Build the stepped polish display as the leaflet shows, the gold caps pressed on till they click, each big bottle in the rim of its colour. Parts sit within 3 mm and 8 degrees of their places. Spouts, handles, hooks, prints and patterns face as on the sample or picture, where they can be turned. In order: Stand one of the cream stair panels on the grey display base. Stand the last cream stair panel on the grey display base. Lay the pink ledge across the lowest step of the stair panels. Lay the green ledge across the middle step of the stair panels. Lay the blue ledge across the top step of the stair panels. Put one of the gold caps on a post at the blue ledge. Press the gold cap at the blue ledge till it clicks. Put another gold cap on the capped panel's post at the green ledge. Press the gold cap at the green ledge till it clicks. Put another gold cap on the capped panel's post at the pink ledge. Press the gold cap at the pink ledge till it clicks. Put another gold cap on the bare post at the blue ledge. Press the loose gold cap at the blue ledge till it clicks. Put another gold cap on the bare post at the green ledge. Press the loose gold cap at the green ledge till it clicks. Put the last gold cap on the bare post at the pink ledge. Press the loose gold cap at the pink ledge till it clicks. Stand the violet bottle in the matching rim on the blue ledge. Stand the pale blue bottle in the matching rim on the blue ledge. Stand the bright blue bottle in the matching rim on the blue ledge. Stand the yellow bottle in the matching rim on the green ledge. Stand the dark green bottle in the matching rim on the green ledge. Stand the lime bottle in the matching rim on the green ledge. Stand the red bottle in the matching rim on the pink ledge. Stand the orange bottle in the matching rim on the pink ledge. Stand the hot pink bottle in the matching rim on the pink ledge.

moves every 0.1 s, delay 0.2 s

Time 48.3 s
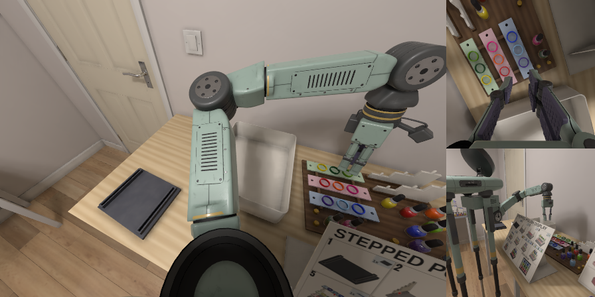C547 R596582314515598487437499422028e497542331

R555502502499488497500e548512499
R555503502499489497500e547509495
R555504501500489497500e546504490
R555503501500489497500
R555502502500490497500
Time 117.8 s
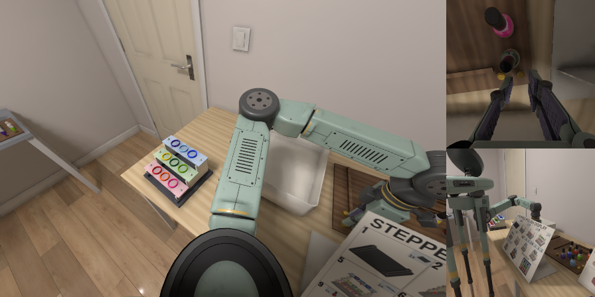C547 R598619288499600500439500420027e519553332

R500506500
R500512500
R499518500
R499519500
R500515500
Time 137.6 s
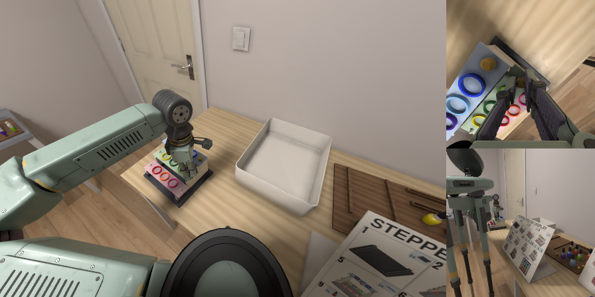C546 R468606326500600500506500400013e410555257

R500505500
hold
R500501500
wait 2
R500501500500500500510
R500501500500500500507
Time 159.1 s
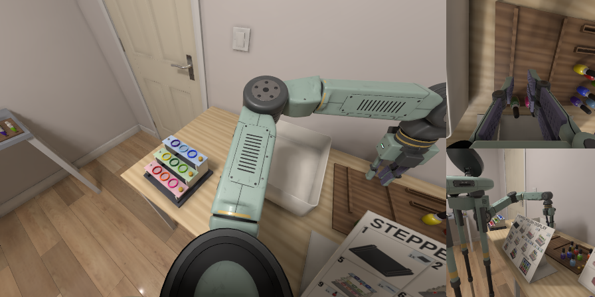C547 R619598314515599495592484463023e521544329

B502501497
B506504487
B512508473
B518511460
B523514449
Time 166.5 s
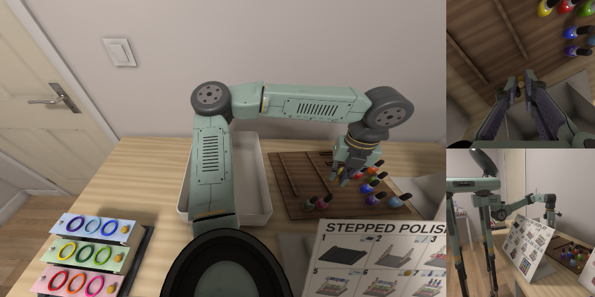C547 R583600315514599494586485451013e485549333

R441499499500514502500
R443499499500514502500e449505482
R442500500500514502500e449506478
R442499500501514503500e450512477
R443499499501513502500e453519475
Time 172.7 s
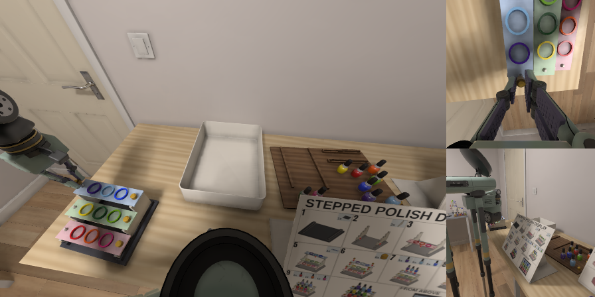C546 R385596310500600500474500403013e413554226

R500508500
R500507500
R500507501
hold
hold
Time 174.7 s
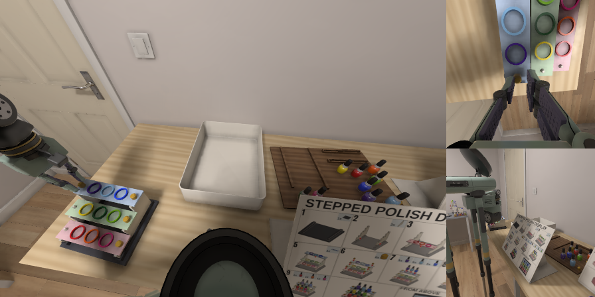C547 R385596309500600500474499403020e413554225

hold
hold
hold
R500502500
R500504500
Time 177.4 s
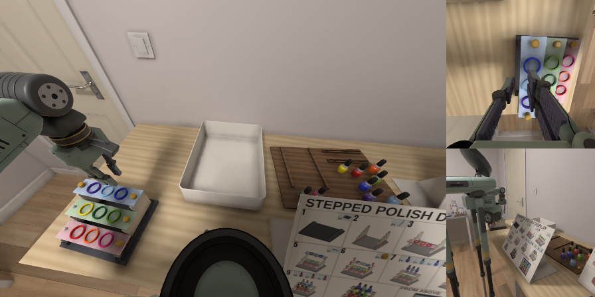C546 R426590310498600498486498401023e417544222

R558503502499492498500e494502520
R557503502499492498500
R558503502498492499500e496494529
R558503502498492499500e495496535
R558503502498492498500e495499541
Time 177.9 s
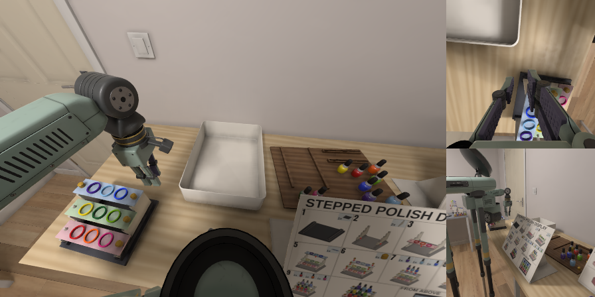C547 R453591310499600496498496400023e416541233

R558502502499491498500e498497544
R558502502499491498500e501497549
R559503502499491498500e503504559
R557503502498492498500e506506562
R556503502498492498500e512505563
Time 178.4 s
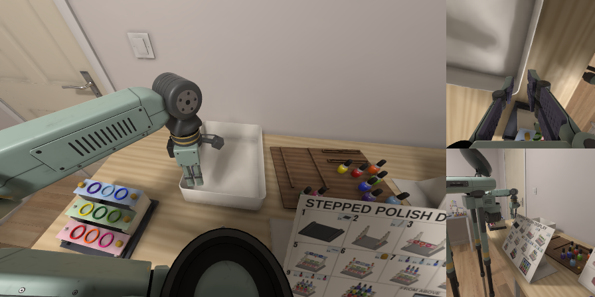C546 R483593311501600494513493401023e416540258

R558502502498491498500e518504565
R558502502499491498500e524503563
R557502502499491498500e529504561
R557503502499491498500e534507560
R558503502499491498500e539508557
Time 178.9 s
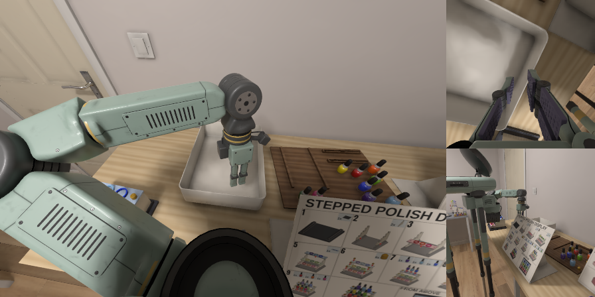C547 R513594312504600491528490405023e427541291

R558502502499491498500e543509553
R556502502499492498500e545506545
R558502503499492497500e549510543
R557503502499492497500e549504534
R557503502499492498500e551499528
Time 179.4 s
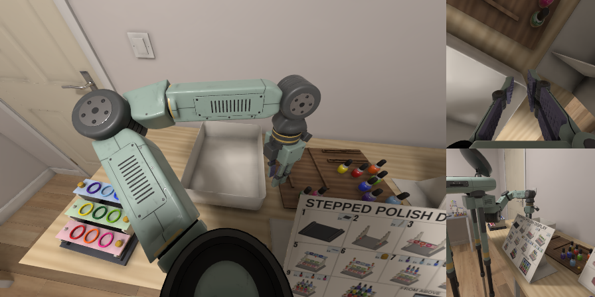C547 R543595312507599489543487410023e451544318

R556502503499492498500e552506526
R557502502499492498500e553508523
R557503503500493498500e551502516
R557502503500493498500
R557502502500493498500
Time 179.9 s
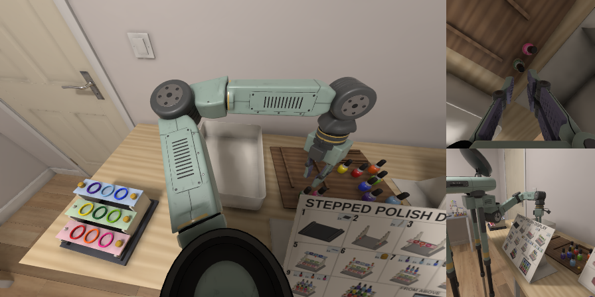C547 R573597313511599488555484418023e479546331

R558502503500494498500
R557502503500494498500
R556502503500494497500
R554502503500495497500
R548502503501497498500
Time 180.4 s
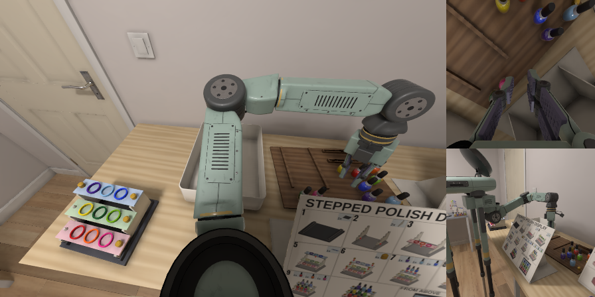C547 R603598314514598488564482425023e507544332

R539502503501498499500
R526501503
R515501503
R507500502
hold
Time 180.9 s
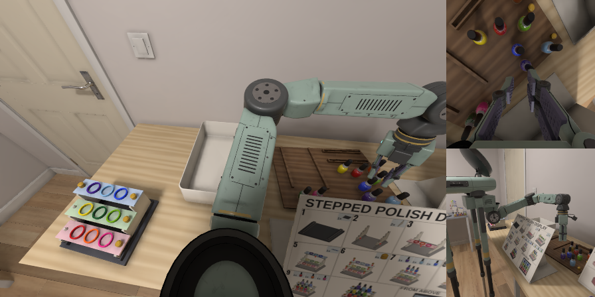C546 R623599314516598489567481428023e523546329

hold
R500500501
B501501499
B507506495
B517515487
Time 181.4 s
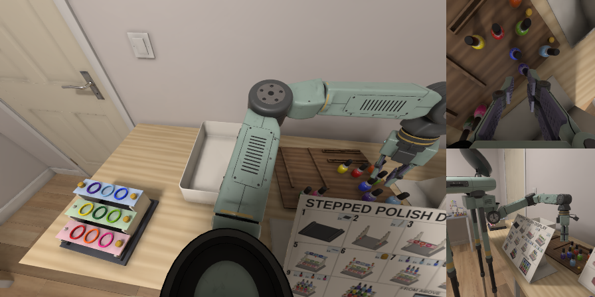C546 R624599315517598490567481428023e524546329

B527523479
B531527476
B529526477
B522520483
B511510491
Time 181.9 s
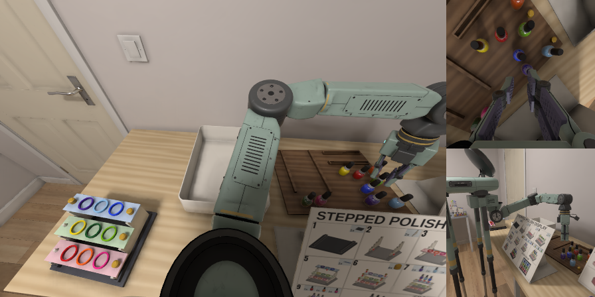C547 R624599315517598490567481428023e524546329

hold
hold
hold
hold
hold
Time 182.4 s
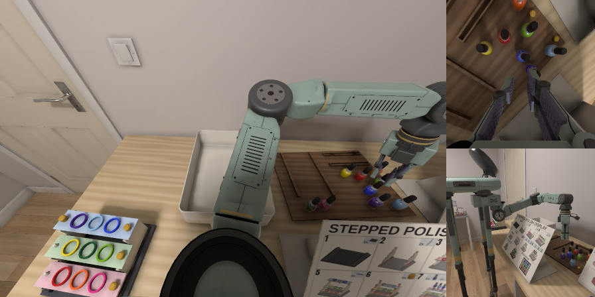C546 R624599315517598490566481428023e524546329

hold
R506499498
R514497496
R526495493500499500500
R537494490500497499500
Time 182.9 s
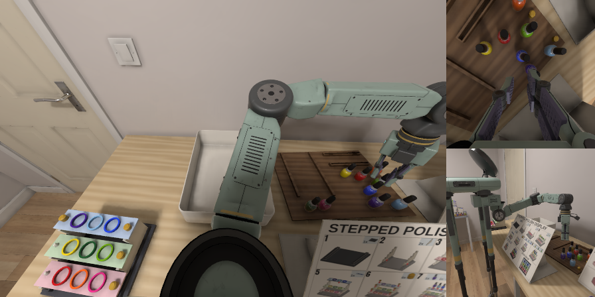C547 R626598314517598489567481428023e527546328

R545496488499495499500
R548500487499493499500
R547509487500493498500
R544519488500495498500
R534530492500497498500
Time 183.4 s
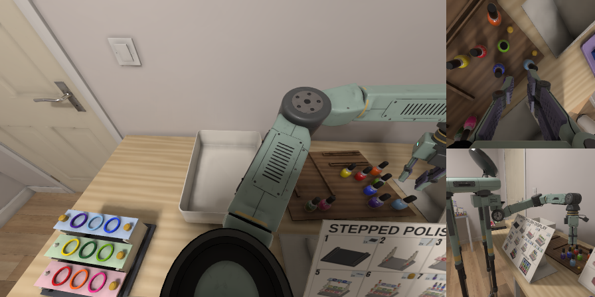C547 R647597309518598489572479433023e548548318

R525537494
R514537497
R506531499
R502522500
R501513500
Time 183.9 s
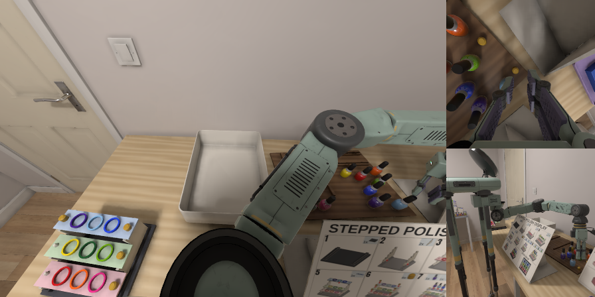C546 R660615305520597490574478436023e558558313

R500506500500500500500
hold
hold
hold
hold
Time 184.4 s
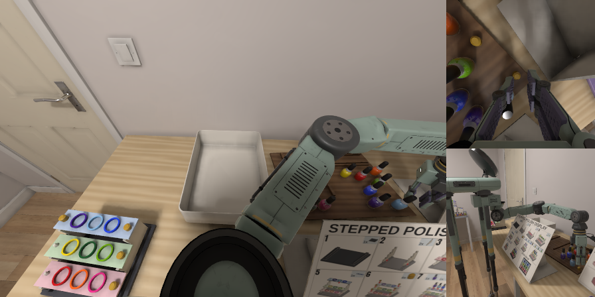C546 R661618305520597490574478436023e558559313

hold
R500500499
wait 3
R500505500
R500512500
R500517501
R500519501
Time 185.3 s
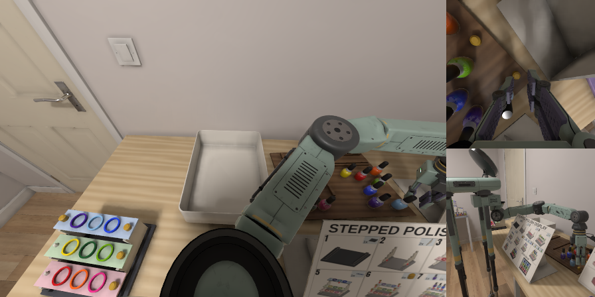C546 R661620305520597490574478436023e558560314

R500515500
R500509500
R500504500
hold
hold
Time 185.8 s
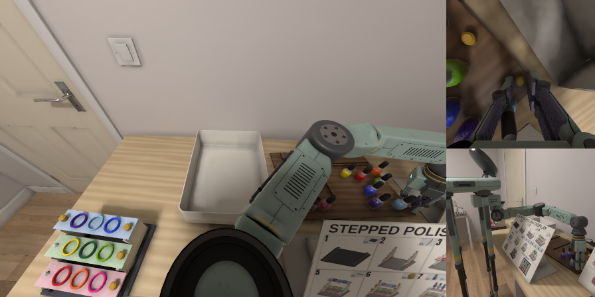C546 R661627305520597490574478436023e558564314

R500500500500500500477
hold
hold
hold
hold
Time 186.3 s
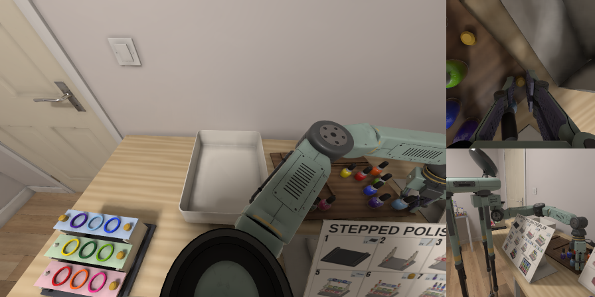C546 R661627305520597490574478436015e558564314

hold
hold
hold
R500493500
R500484500
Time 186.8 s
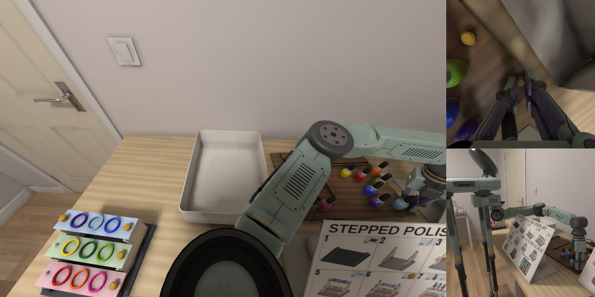C546 R661627305520597490574478436014e558563314

R499469500
R497458500
R493451502
R489449503
R481451505500501500500
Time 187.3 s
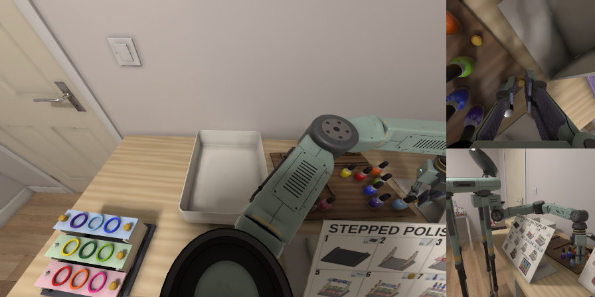C546 R660613305520597490574478436014e556555313

R472456507500503501500
R463470509500507502500
R456484511500511502500
R450499513501514502500
R449509513501516502500
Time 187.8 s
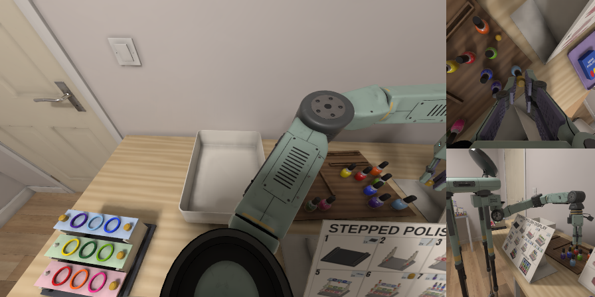C546 R643591309518598489568480429014e542545320

R448514513501515503500
R452514512500513503500
R458513511500509502500
R466511509500505501500
R476508506
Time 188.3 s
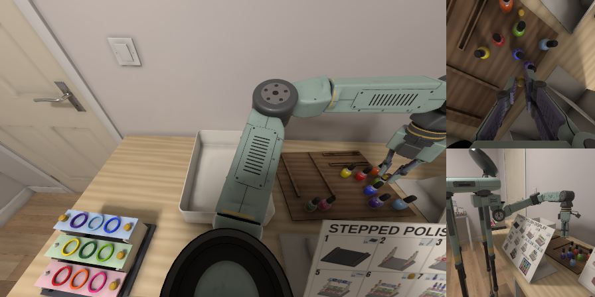C546 R620595315513598488551483416014e520546330

R486505503
R494502501
hold
hold
hold
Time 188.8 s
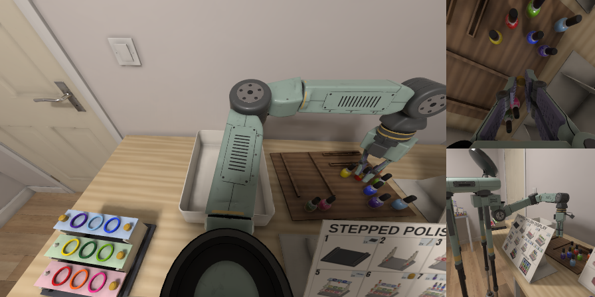C546 R611598317513598487549483414014e513547332

B496498504
B485493517
B470487533
B458481546
B454479550
B457480547
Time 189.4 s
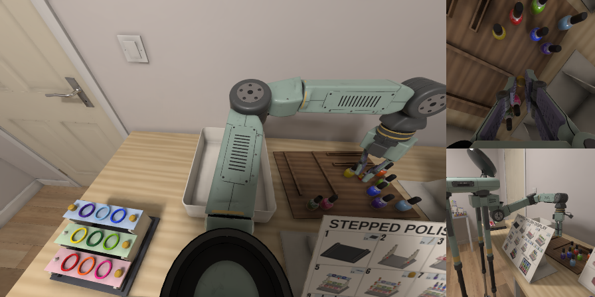C547 R611598317512598487549483414014e512547329

B467485536
B483493519
hold
hold
hold
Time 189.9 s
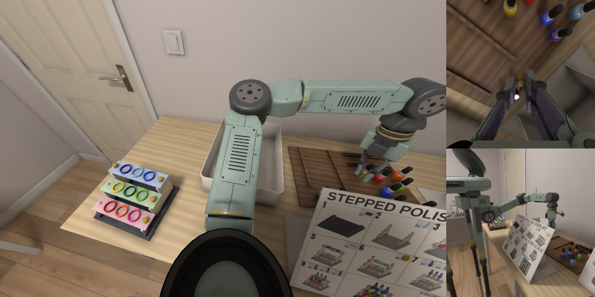C546 R611598318513598488549483414014e513547332

hold
hold
hold
R492500500
R482499500
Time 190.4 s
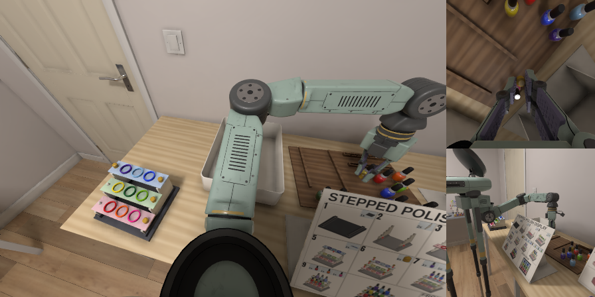C547 R611598317512598487549483414014e513547332

R467498500500499500500
R455498500500498500500
R446498500500497500500
R442497499499497501500
R442497499499496501500
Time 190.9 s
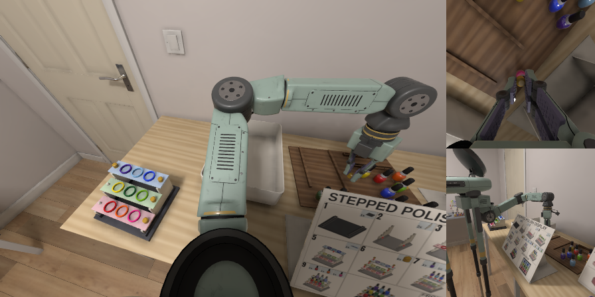C546 R593597317514598489551483416014e494545333

R441497499499496501500
R441497500500496501500
R441498500500495501500
R442498500499495501500e445509478
R442498500499495501500e446512474
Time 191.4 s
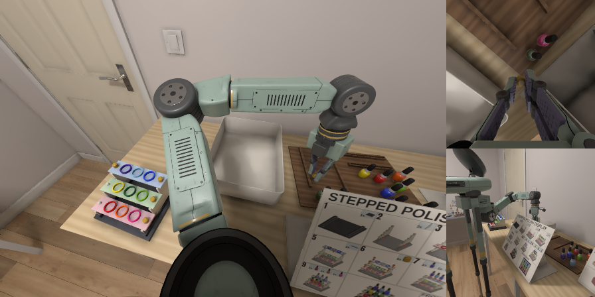C546 R562596317515598490557483420014e463546325

R442497499499495501500e447512469
R441497499500495501500e448513464
R442497500500495501500
R442498500499494501500
R442498500499494501500
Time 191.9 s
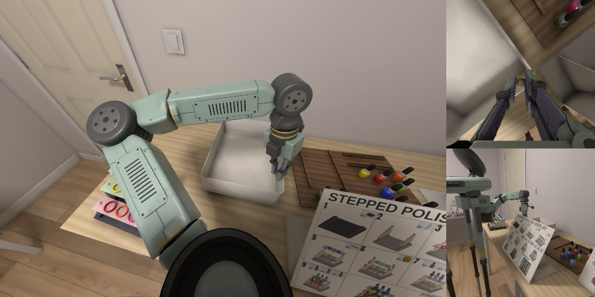C546 R534595317516598491564483425014e434553308

R442497500500494501500
R442497500500494501500
R442498500499494501500e473504443
R442498500499495501500e478491436
R441497500500494501500e484488435
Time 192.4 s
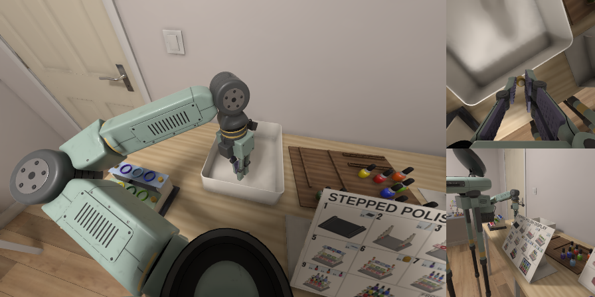C547 R501593317517598492573483433014e415561280

R442497499500494501500e490486437
R442497499500494501500e496484441
R442497500500495501500e500487449
R442497500500495501500e503488456
R442497500500495501500e505488462
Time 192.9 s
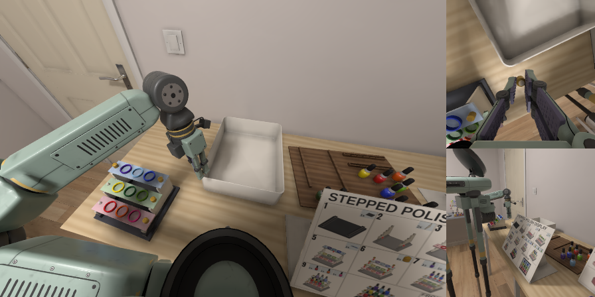C546 R470592317517598494579483441014e410555248

R443497500500495501500e504494470
R442498500500495501500e507488474
R441498500500495501500e506490480
R442497500500495501500
R441497500500495501500
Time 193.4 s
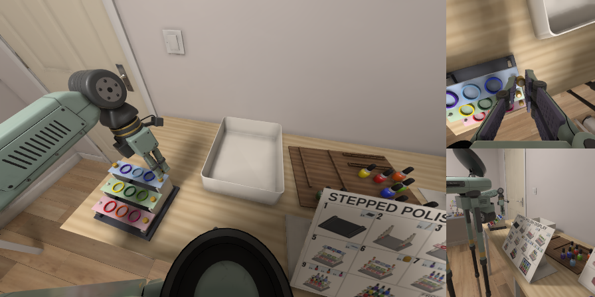C547 R443591316517598495584483448014e413550232

R441500500500496501500e502496496
R443503500500496501500e504489498
R446509500e501496502
R451515501500498502500
R461523501
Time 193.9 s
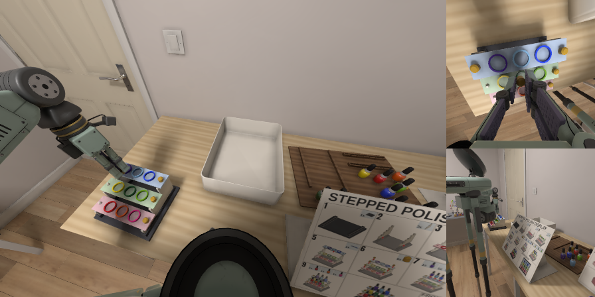C546 R412590316518598496588482455014e413549231

R476526501500499501500
R488522501
R496515502
hold
R501502501
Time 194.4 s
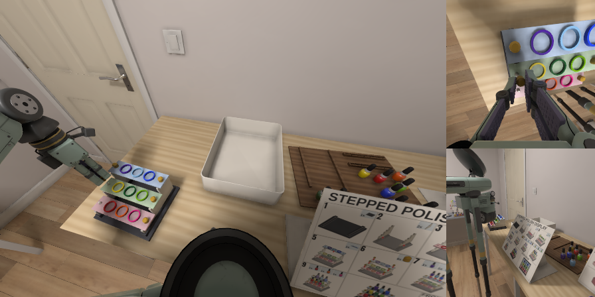C547 R397601316517599497589483457014e412555232

hold
hold
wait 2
R500501501
hold
hold
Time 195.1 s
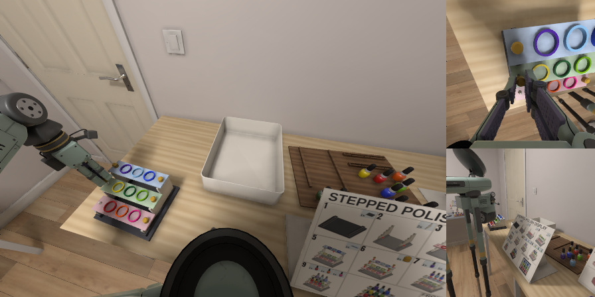C546 R398603316517599497589484457014e411555232

hold
R500502499
R500506499500500499500
R500508499
R500508500
R500507500
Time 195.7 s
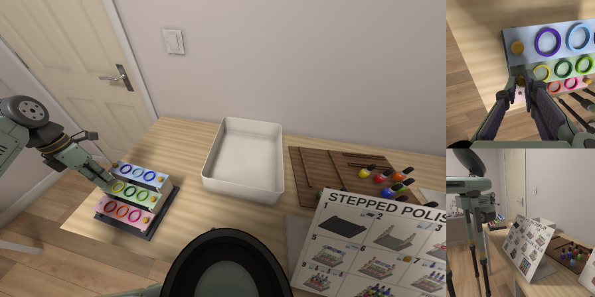C547 R398605316518598497588483457014e411556232

R500506500
R500504500
hold
hold
R500500500500500500510
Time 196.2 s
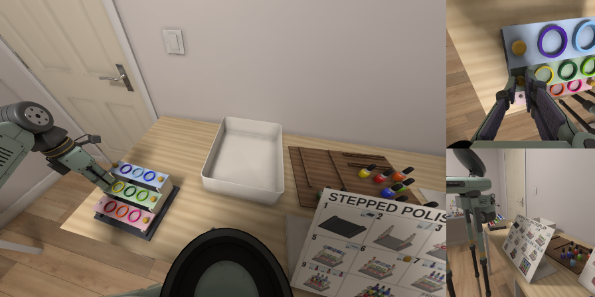C546 R398607316517598497588483457014e411557232

R500500500500500500507
hold
hold
R500497500501500503500
R501492499502500507500
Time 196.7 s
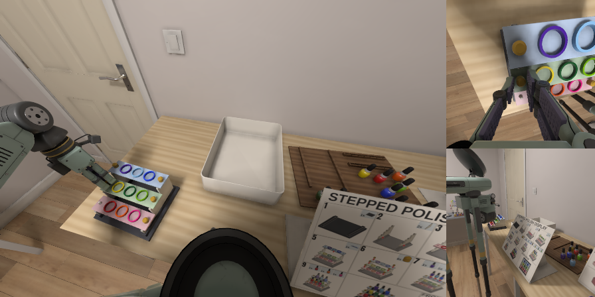C546 R398607316517598497588483457021e411557232

R503491499502500511500
R506494498502501512500
R506497498502501509500
R503499499501500504500
hold
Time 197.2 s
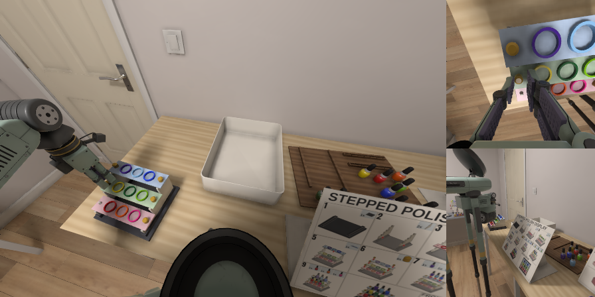C547 R400604315501600500590499456021e413553226

R500501501500500500500
R500500500500500500479
hold
hold
hold
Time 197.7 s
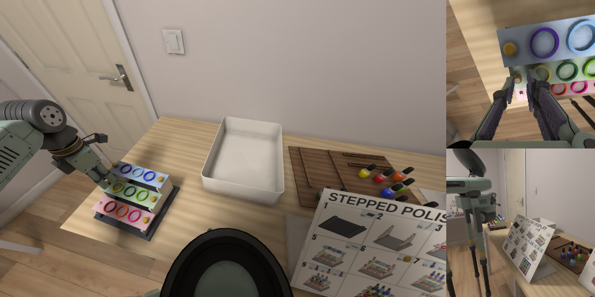C546 R400604315500600500590500456015e413552226

hold
hold
R500502500
R500504500
R500507500
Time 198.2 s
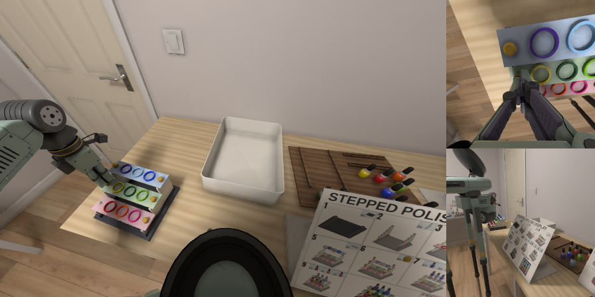C546 R400604315500600500590500456000e413553226

R500510500
R500513500
R500517500
R500518500
hold
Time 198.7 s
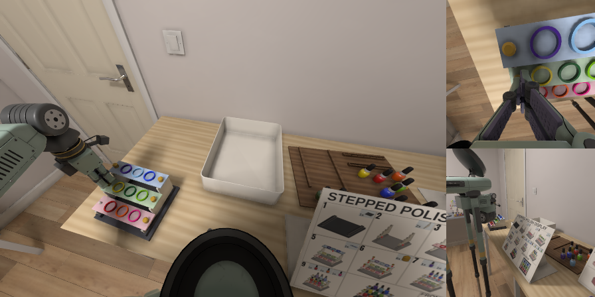C546 R399606316499600501590501456000e413554227

R499518500
hold
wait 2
R500511500499500499500
R501503500500500500500
R504489500
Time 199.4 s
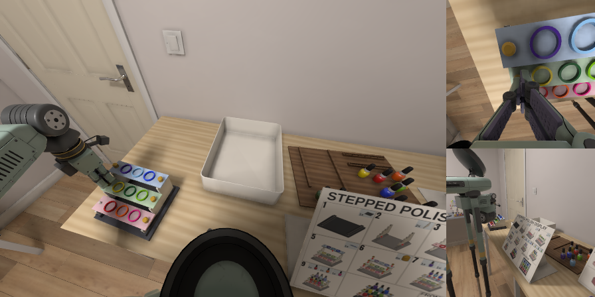C546 R399606316499600501590502456000e413554226

R510474500
R523468501
R535473502500500499523
R546484502
R553490502
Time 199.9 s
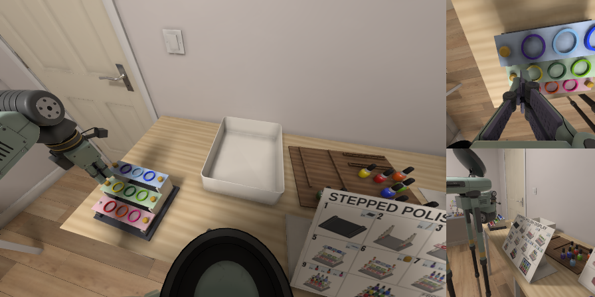C546 R409595316499600502590502456000e415547226

R555496503500500499500
R555499503499500498500
R556501503499499497500
R558502503e494504518
R557503503500500498500e493506522
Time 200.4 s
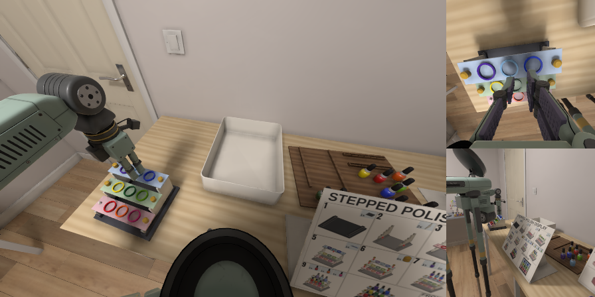C547 R437592317500600501590500456023e417541229

R555503503500500498500e497497524
R556502503500500498500e497499531
R556502503499500497500e495504537
R557502503e498501541
R556502503500499497500e500503545
